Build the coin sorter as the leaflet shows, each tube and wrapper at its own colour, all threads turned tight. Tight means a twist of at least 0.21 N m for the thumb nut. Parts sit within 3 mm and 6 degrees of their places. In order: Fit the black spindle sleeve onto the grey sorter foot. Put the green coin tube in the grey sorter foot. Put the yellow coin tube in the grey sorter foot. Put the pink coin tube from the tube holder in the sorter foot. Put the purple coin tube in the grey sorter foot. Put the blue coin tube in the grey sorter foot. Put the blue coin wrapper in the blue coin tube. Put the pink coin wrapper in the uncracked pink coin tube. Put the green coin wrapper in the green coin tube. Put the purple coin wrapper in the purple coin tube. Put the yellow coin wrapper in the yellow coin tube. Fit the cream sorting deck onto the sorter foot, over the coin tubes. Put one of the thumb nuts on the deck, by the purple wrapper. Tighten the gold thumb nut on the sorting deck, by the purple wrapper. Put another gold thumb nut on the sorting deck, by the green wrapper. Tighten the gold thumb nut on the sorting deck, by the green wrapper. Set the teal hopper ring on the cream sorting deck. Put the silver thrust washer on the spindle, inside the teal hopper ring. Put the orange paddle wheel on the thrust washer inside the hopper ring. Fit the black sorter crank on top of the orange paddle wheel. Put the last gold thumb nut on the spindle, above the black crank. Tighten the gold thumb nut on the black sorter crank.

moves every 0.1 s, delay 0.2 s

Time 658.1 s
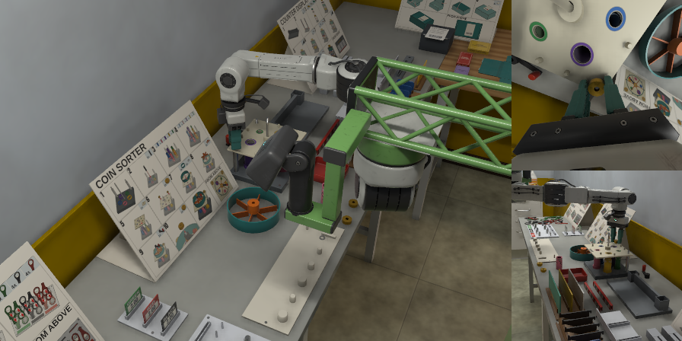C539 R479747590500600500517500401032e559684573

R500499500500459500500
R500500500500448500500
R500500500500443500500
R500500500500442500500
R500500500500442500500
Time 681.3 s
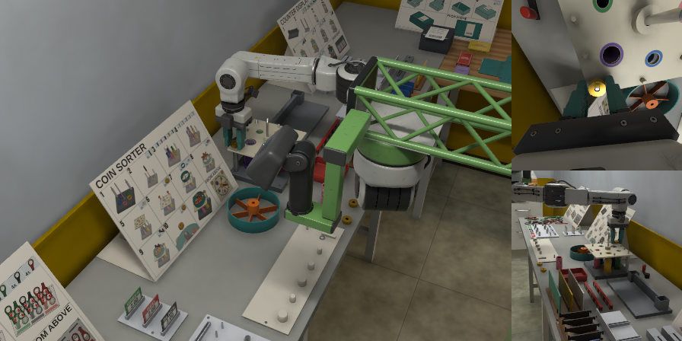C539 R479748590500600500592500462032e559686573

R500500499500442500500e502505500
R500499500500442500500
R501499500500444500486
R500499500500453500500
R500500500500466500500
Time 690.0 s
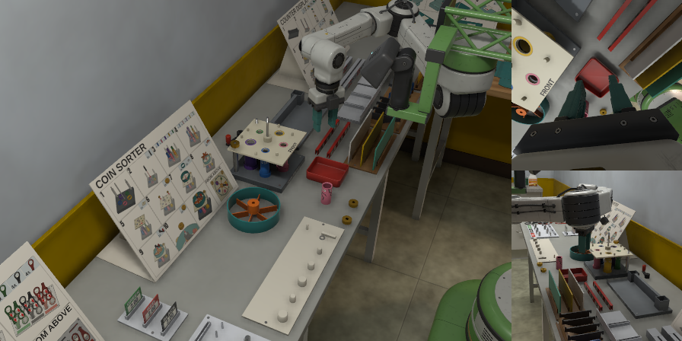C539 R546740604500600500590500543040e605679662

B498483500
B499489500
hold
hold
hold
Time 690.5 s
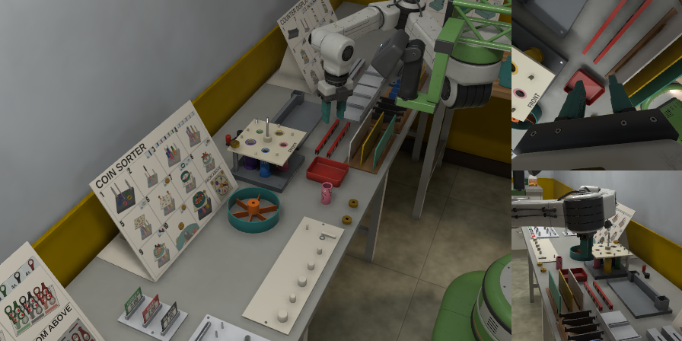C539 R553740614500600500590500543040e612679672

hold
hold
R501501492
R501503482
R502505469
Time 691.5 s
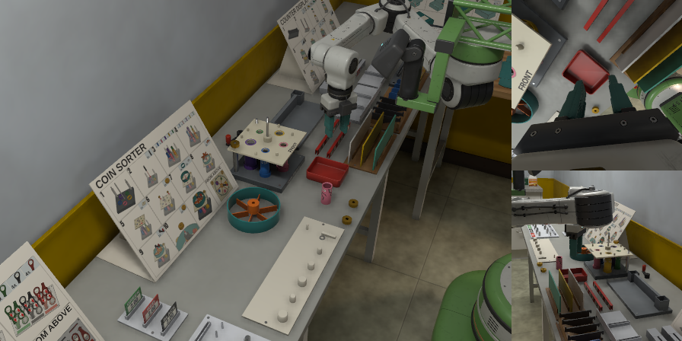C539 R554743596500600500590500543040e597679666

R504508449
R503509448e453507461
R503511448
R504513449
R504515452
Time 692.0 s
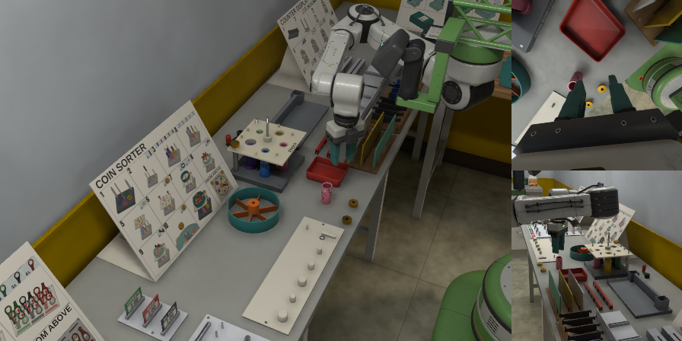C539 R556748569500600500590500543040e571680649

R503517456
R503522461
R502527466500499501500
R502525478
R501519490
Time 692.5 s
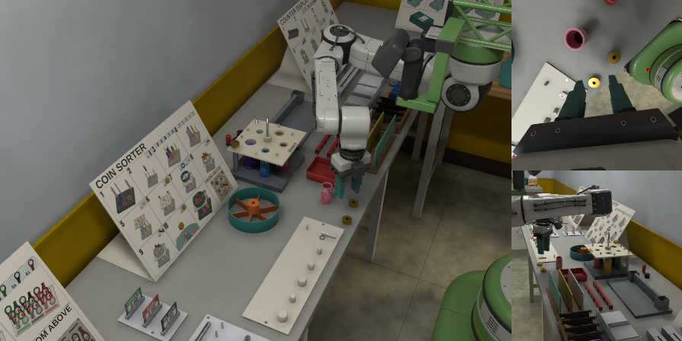C539 R557757544501600500590499543040e552686625

R500511497
hold
hold
hold
hold
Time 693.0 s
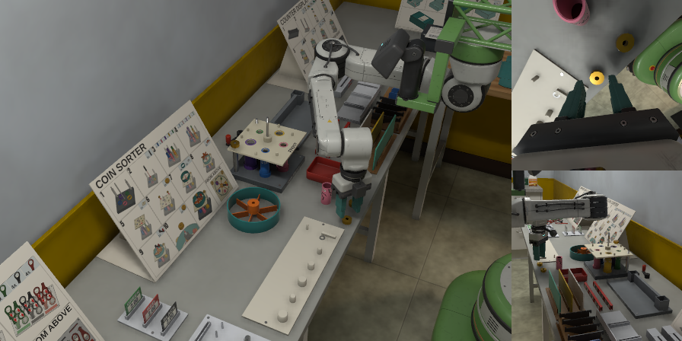C539 R558766538500600500590500544040e549691618

hold
R501499501
R501499502
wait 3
R500504499500503500500
R500508499500505500500
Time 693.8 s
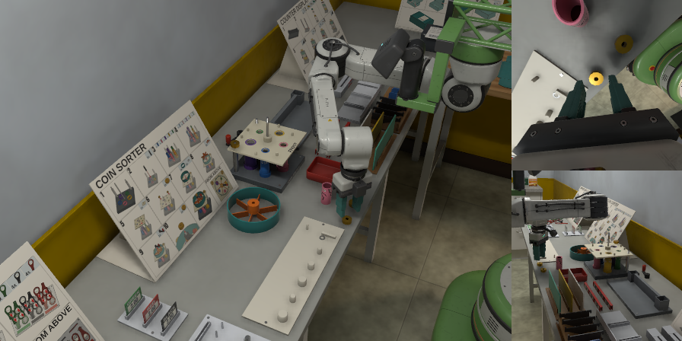C539 R558766538500600500590500544040e549691618

R500515499500506500500
R500519499500506500500
R500517499500504500500
R500512500
R501506500
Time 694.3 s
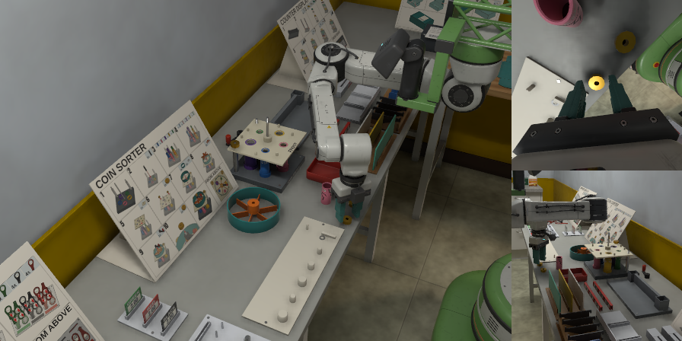C539 R558772538500600500593500536040e548695617

R500502500
hold
R500500500500500500481
hold
hold
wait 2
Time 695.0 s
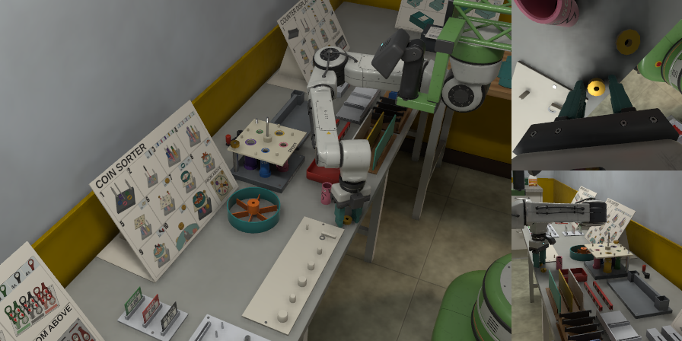C539 R558775538500600500594500535040e548697617

hold
hold
hold
R500491500500500500490
R500480501
R501467505500497500500
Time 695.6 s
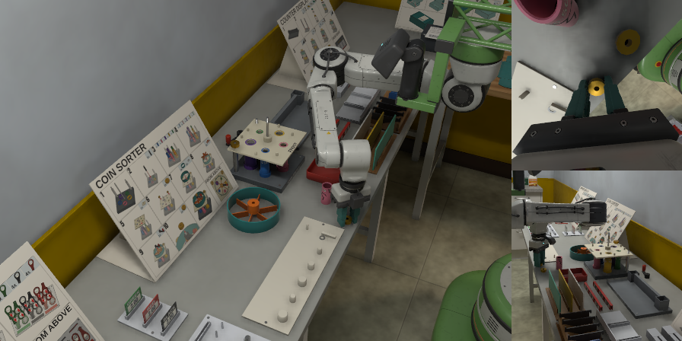C539 R558775538500600500594500535027e548697617

R501458511500493500500
R501459519500488500500
R501466525500484500500
R501475529500482499500
R499482531500481499500
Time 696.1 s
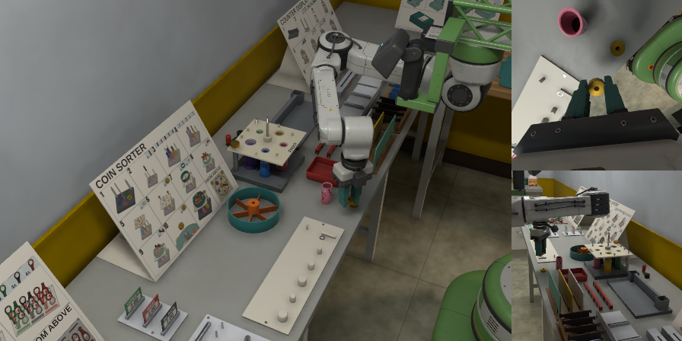C539 R558758542499600500590500544027e551686623

R493486535500481500500e525497536
R485487538500482500500
R477488541501482500500
R471489542501483500500
R468490541500484500500
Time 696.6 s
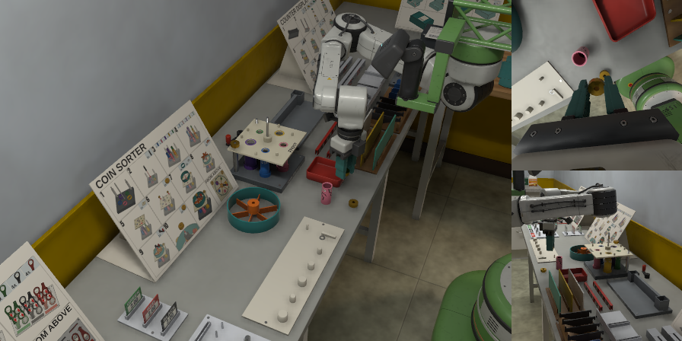C539 R555748560500600499570500572027e564681642

R465490540500485500500
R464491540500486500500
R463492539500487501500
R462492538500488501500
R461492537501488501500
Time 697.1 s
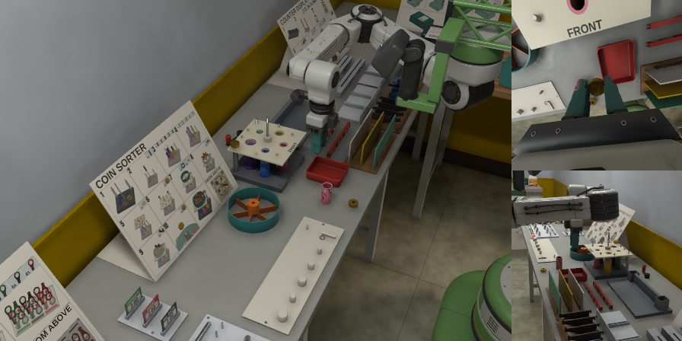C539 R538743582501600500546500589027e577681655

R461492537501488500500
R460493536500489500500
R460494536500489501500
R461496535501489501500
R462499533501490501500
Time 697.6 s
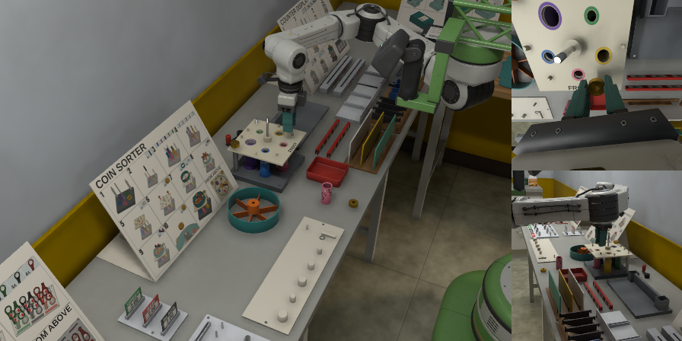C539 R519739601501600500528500596027e579681656

R465503530500491501500
R475508522500493501500
R486512513
R493509504
R498503501501499500500
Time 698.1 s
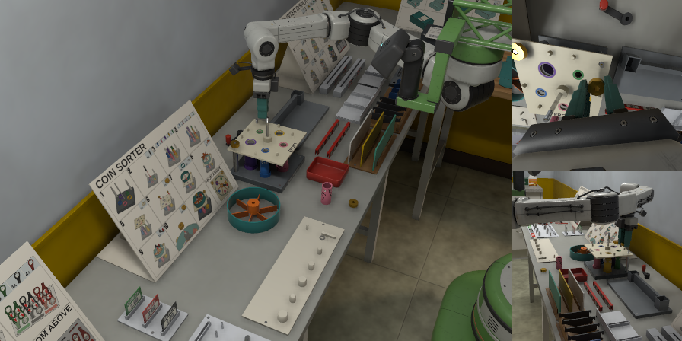C539 R499740620500600499509501600027e574683653

hold
R500499499
hold
R497500502
R495501504
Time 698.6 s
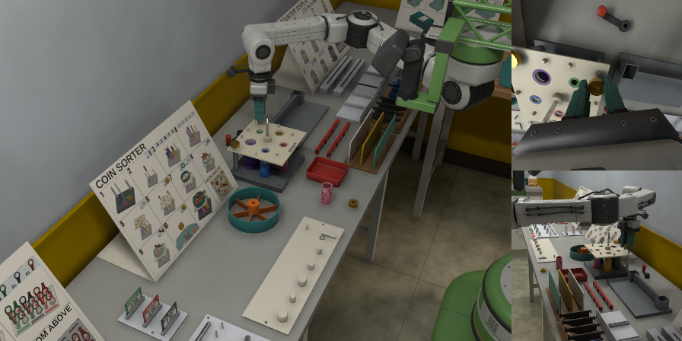C539 R497742621500600500507500600027e573684652

R495503504
R496504503
hold
hold
hold
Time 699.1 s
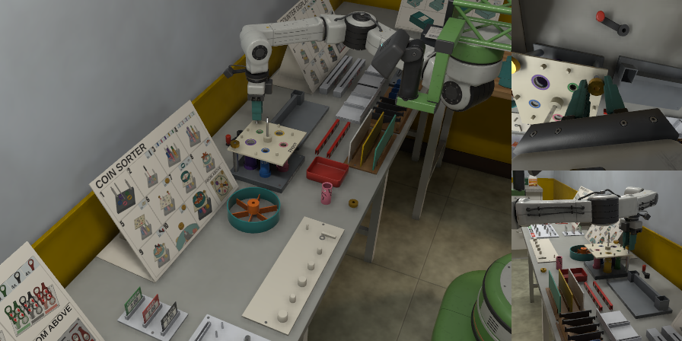C539 R495743623500600500507500600027e572685651

R500500500
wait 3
R500501500
R500503500
R500504500
R501504499
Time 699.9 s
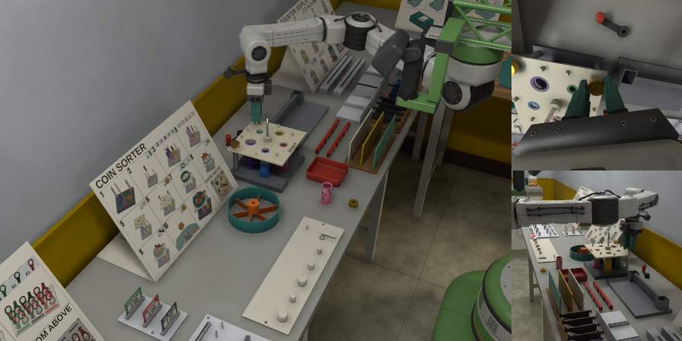C539 R495744623500600500507500600027e572685651

R501504499
R500504500
R500503501
R500503500
R500503500
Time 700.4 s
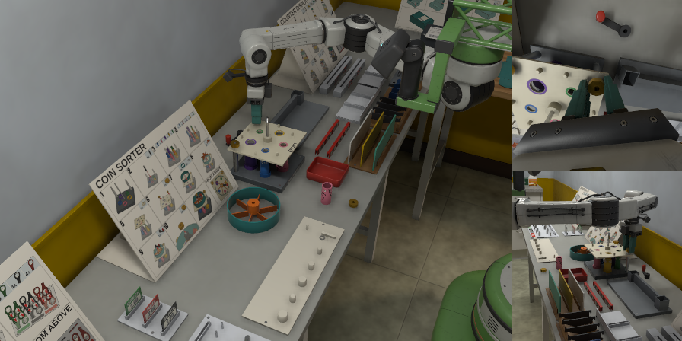C539 R495746623500600500507500600027e572687651

R500499500
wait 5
R500500501500513500500
R500500501500527500500
R500500501500540501500
R500500501500550501500
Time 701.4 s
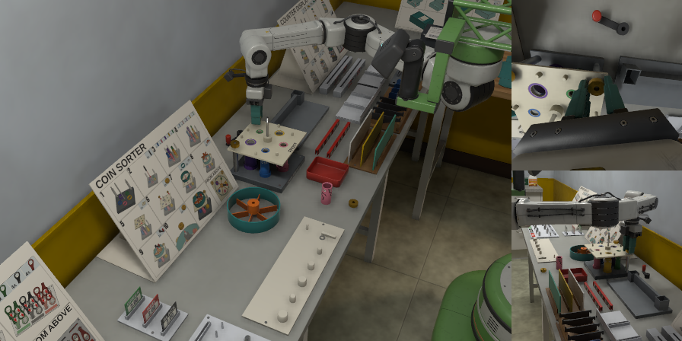C539 R495747623500600500520500598027e572687651

R500500501500554500500
R500500501500555500500
R500500501500555500500
R500500501500555500500
R500500501500555500500
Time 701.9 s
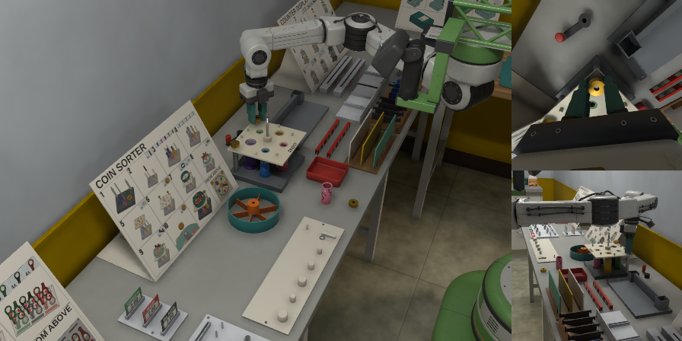C539 R495747623500600500590500543027e572686651

R500500501500556500500
R500500501500556500500
R501500501500553500510
R501500501500545500505
R501500501500532500500
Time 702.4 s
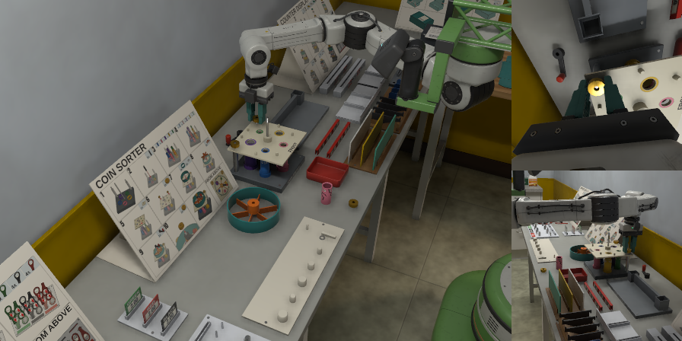C539 R495747623500600500584500446027e572684651

R501500501500507500500
R500500500500481500500
R500500500500460500500
R500500499500449500500
R500500500500445500500
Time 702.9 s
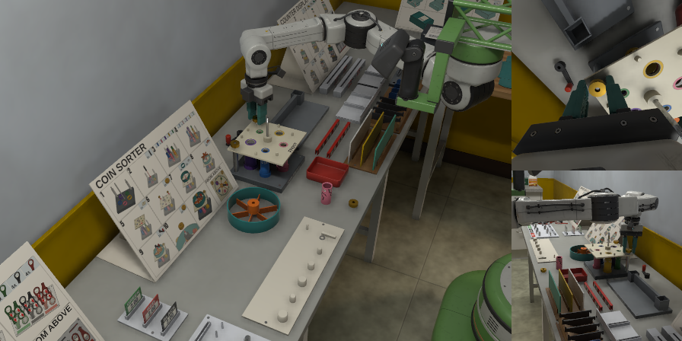C539 R495747623500600500575500434032e572684651

R500499500500444500500e501505501
R500499500500444500500
R500500500500444500500
R500500500500444500500
R501500500500444500500
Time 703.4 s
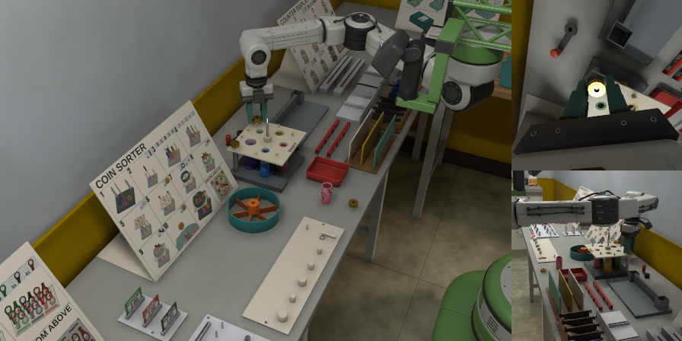C539 R495747623500600500595500530032e572686651

R501499500500445500500
R500499500500445500500
R500500500500444500500
R500500499500444500500
R500499499500444500500
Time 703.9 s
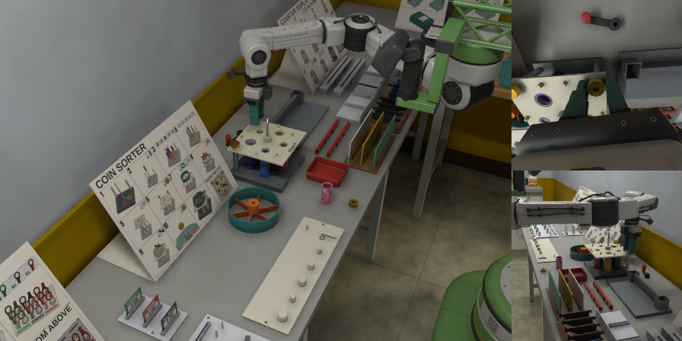C539 R495747623500600500523500597032e572686651

R500499500499444500500
R500500500499444500500
R500500500500444500500
R500499500500444500500
R501499500500445500500
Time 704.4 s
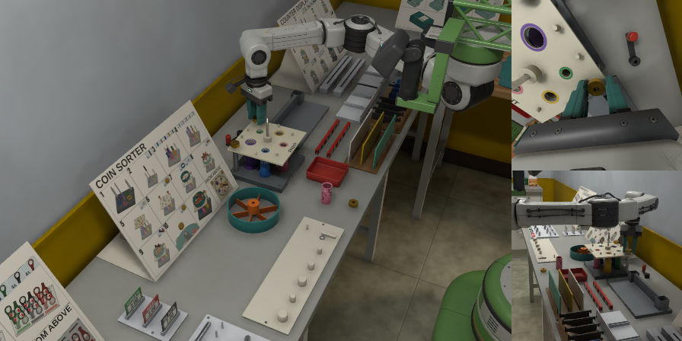C539 R495747623500600500427500569032e572687651

R501500500500445500500
R500500500500444500500
R500500500500444500500
R500500500500446500486
R500500500500454500500
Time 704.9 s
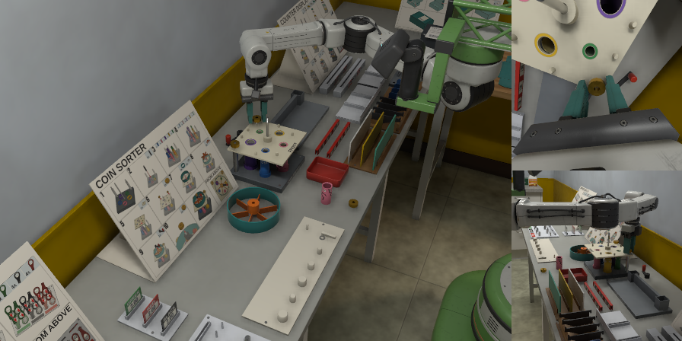C539 R495747623500600500404500473032e572688651

R500499500500467500500
R501499500500494500500
R501500500500520500500
R501500500500540500500
R501500500500551499500e499501499
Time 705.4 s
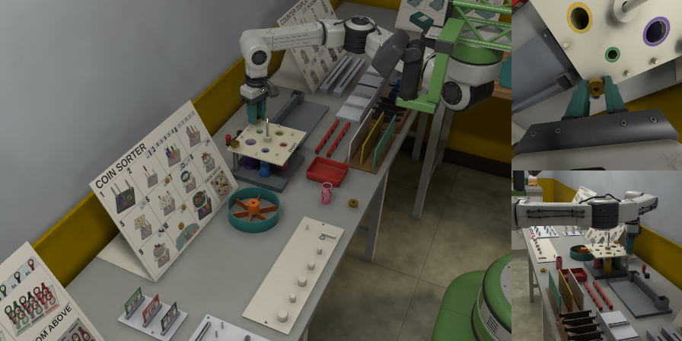C539 R495747623500600500429500430027e572688651

R501500500500556500500
R501500500500556500500
R501500500500556500500
R500500500500556500500
R500500500500556500500
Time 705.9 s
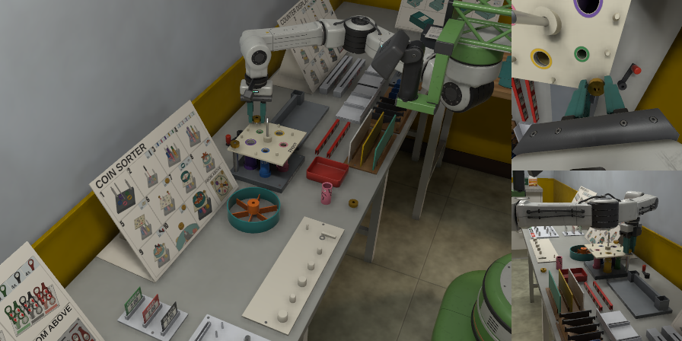C539 R495747623500600500401500517027e572688651

R500500500500556500500
R500500500500556500500e499503500
R500500500500556500500
R500500500500556500500
R500500500500556500500
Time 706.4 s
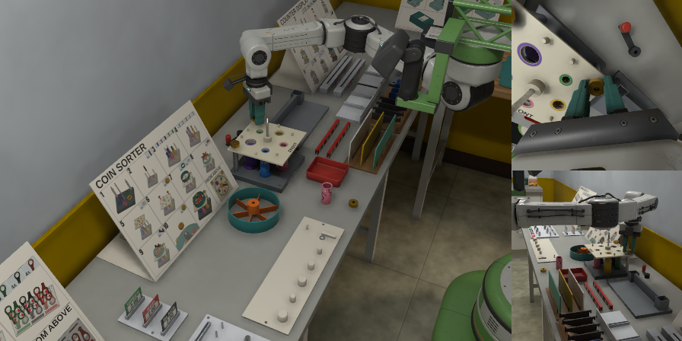C539 R495747623500600500465500594027e572688651

R500500501500556500500
R500500501500556500500
R500500501500556500500
R500500501500556500500
R500500501500556500500
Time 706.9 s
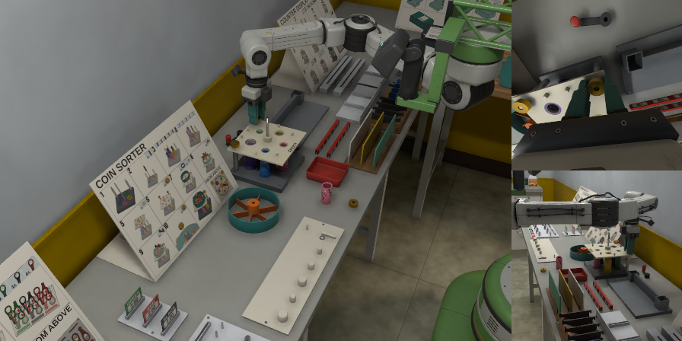C539 R495747623500600500563500578027e572687651

R500500501500556500500
R500500501501556500500
R500500501501556500500
R500500501500556500500
R501500501500554500510
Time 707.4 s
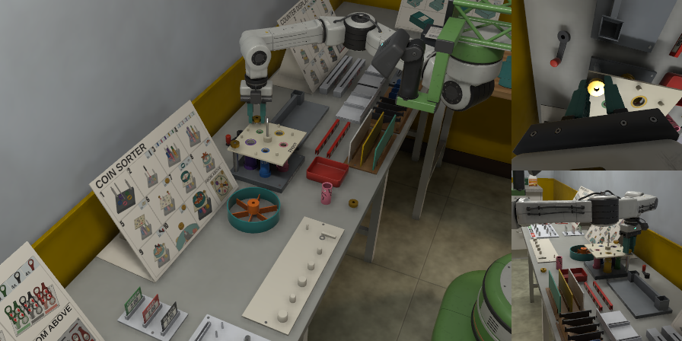C539 R495747622500600500599500485027e572686651

R501500501500546500505
R501500501500535500500
R501500501501520500500
hold
hold
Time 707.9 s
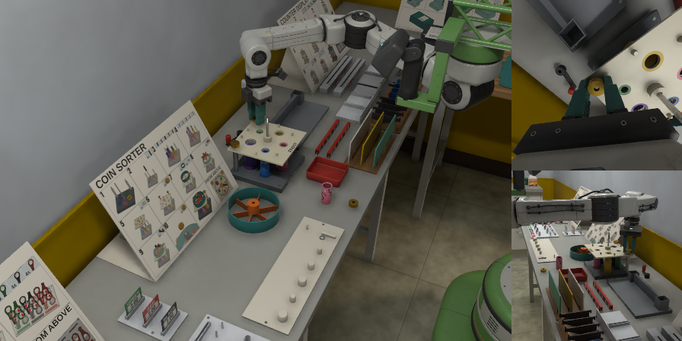C539 R495747623500600500557500418029e572684651

R500499500
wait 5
R500499499
hold
hold
hold
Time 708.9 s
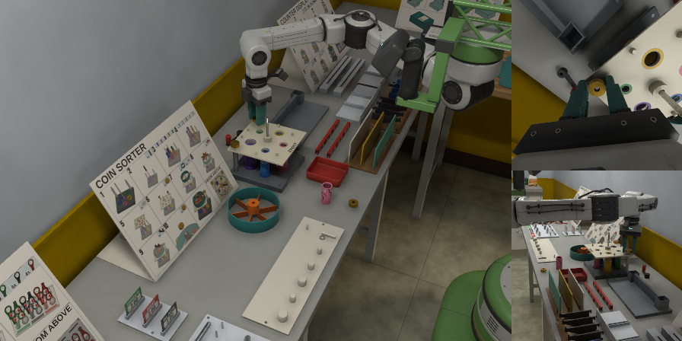C539 R495747623500600501555500416032e572684651

R500500500500487500500
R500500500500472500500
R500499500500459500500
R500499500500450500500
R501500500500445500500
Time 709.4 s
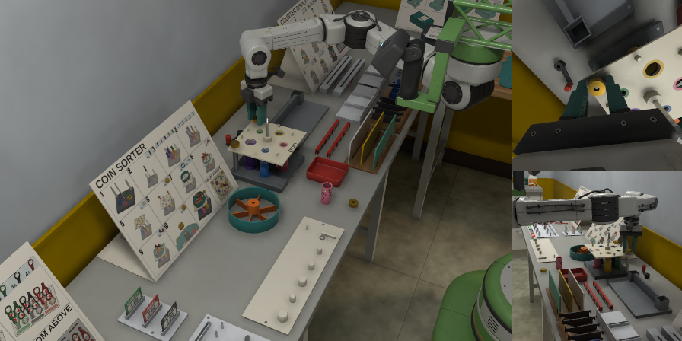C539 R495747623500600500576500435032e572684651

R501500500500444499500
R500500500500444499500
R499500500500444500500
R500500500500444500500
R501499500500445500500
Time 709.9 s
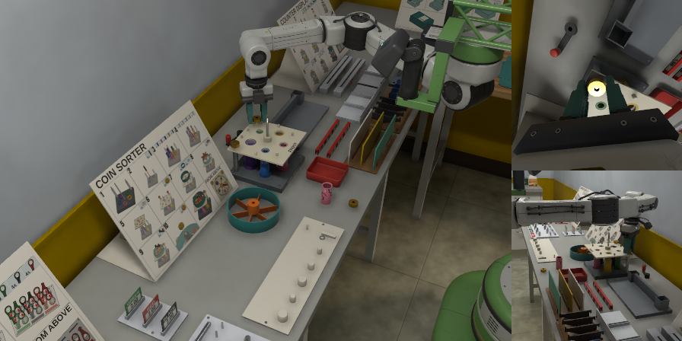C539 R495747623500600500595500530032e572685651

R500499499500445500500
R500500500500444500500
R500500500500444500500
R501499500500444500500e500507501
R501499500500444500500
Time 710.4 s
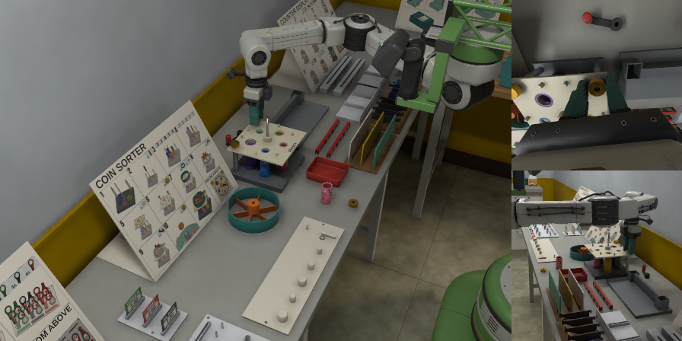C539 R495747623500600500523500597032e572686651

R500500500500444500500
R500500500500444500500
R500500500500444500500
R500499500500445500500
R500499500500445499500
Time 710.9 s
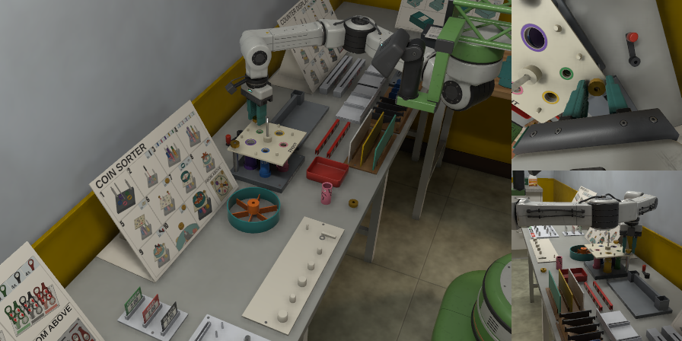C539 R495747623500600500427500569032e572688651

R500500500500444499500
R500500499500444500500
R500499500500444500500
R500499500500446500486
R500500500500454500500
